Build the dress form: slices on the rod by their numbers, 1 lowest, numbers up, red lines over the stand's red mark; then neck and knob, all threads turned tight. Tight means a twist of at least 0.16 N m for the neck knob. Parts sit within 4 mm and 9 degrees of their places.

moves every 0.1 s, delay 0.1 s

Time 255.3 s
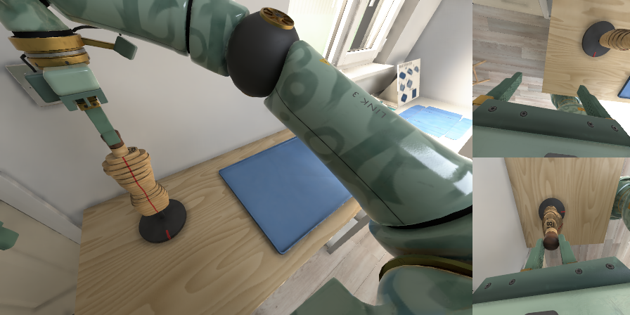C541 R438547315500600501558501419029e509511311 L408559266500600501588500547110e375516203 E472542

R502500500500559500500e497509502 Le500500500
R502500500500558500500
R502500499499555500510
R502500499499537500508
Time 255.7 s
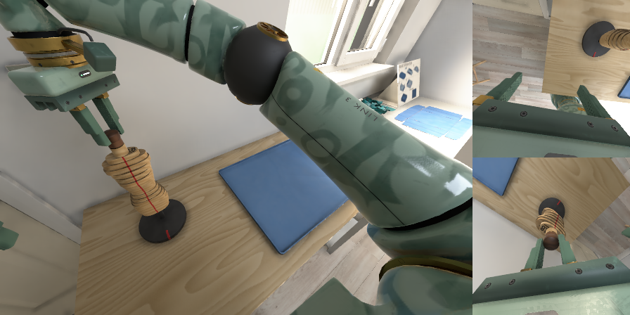C541 R438547315500600501478501402029e508514311 L408559266500600501588500547110e375516203 E472542

R502500499500517499500
R501500500500505499500
hold
hold
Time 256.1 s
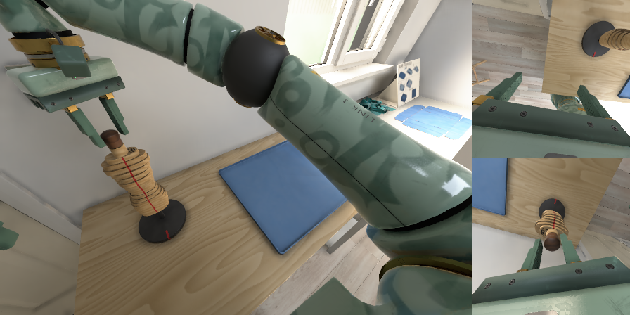C541 R439547315501600500454501411037e507515311 L408559266500600501588500547110e375516203 E472542

hold
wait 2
R500499499500479501500
R500499499500458501500
R501499500500449500500
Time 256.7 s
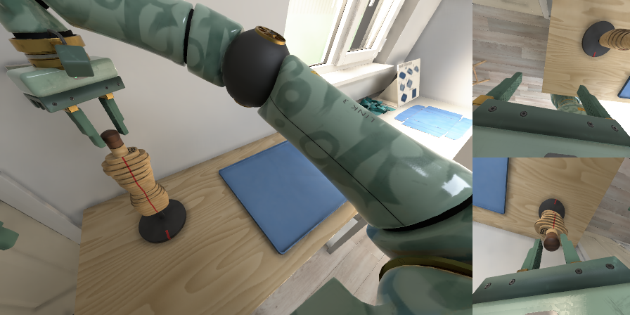C541 R438547315500600500464500407037e507515311 L408559266500600501588500547110e375516203 E472542

R501499500500449500500
R500499500500449500500
R500499500501449500500
R501499499501449500500
